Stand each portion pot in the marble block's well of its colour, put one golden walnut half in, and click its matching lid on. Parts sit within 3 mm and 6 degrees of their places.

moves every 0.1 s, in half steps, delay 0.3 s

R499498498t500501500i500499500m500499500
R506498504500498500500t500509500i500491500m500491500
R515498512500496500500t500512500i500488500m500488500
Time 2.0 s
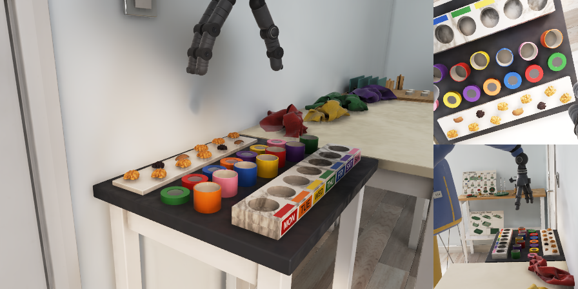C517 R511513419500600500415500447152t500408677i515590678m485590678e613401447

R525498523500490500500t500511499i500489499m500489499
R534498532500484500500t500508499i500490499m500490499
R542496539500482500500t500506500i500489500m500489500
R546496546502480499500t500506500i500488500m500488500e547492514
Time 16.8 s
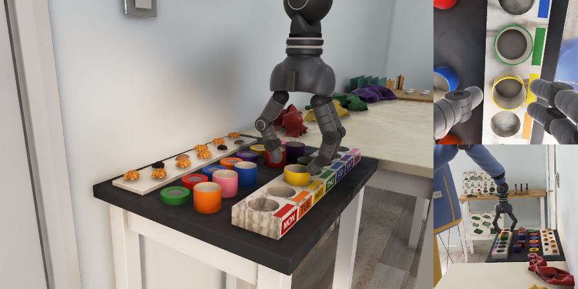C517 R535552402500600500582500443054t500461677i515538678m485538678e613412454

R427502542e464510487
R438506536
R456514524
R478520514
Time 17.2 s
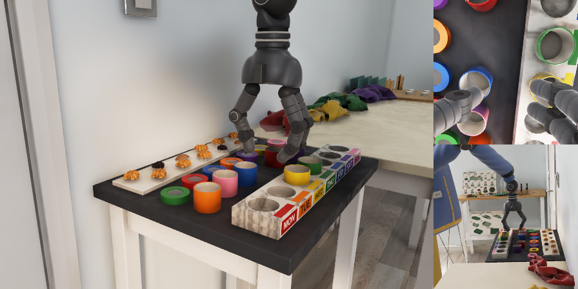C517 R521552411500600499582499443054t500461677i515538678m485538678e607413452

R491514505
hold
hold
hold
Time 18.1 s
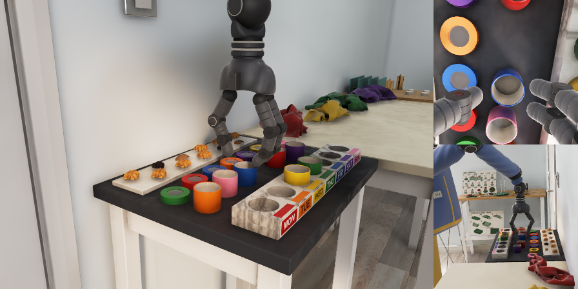C517 R514555415500600500582500443054t500461677i515538678m485538678e603416451

R501520497t500505500i500495500
R501510497t500505500i500495500m500494500
Rt500505500i500495500
Rt500503499i500498499m500497499
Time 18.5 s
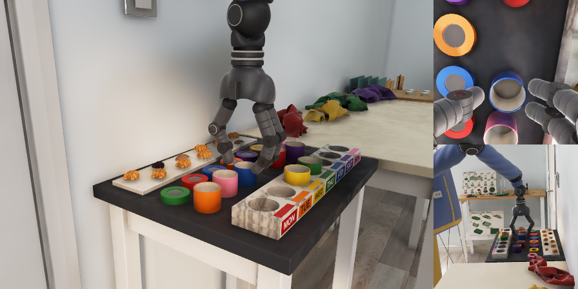C517 R515560415500600500582500443046t500465677i515534678m485533678e601420452

Rt500505499i500497499m500496499
R499494498t500508498i500495499m500494498
R502474499i500495499
R511450499t500508498i500493499m500492498e520466495
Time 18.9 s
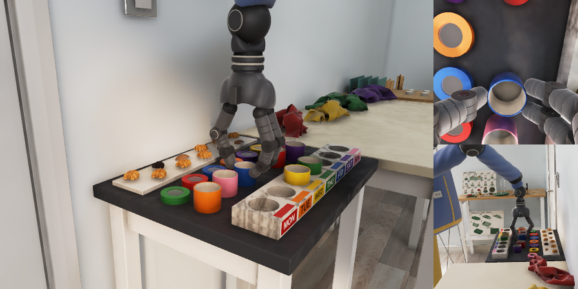C517 R515561415500600500582500443040t500468677i515531678m485530678e601421452

R534432505t500508498
R558430513
R581448522
R594472526e589478524
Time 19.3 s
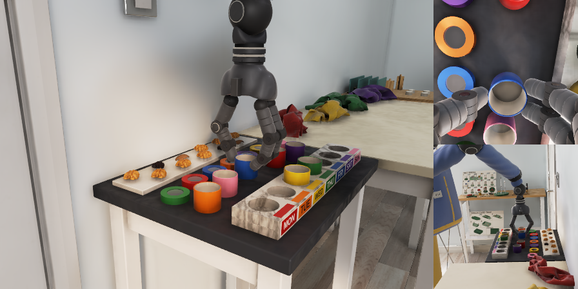C517 R517554415500600500582500443038t500469676i515530678m485530678e607413452

R600488525e591486525
R597496523e588496527
R590508522e578506525
R574520518e561514523
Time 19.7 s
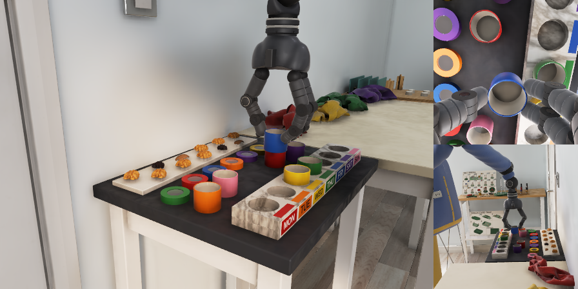C517 R535545421499600500582501443038t500469677i515530678m485529678e628407457

R546532510
R517536503
R502524499
hold
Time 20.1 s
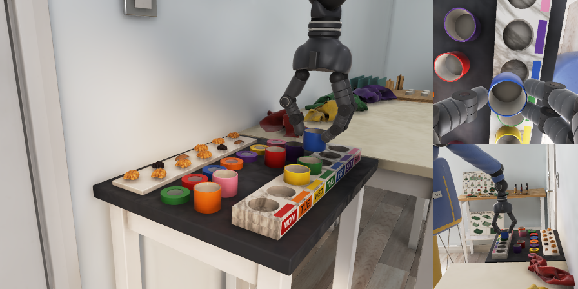C517 R554548426499600500582501443038t500469677i515530678m485529678e641409463

hold
hold
hold
R500502496
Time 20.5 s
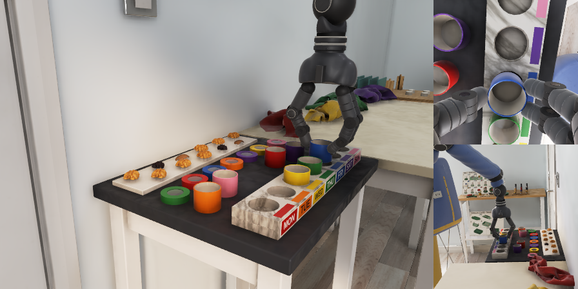C517 R555553426500600500582500443038t500469677i515530678m485529678e640411464

R500506496
R500506496
R498506496
R499508498
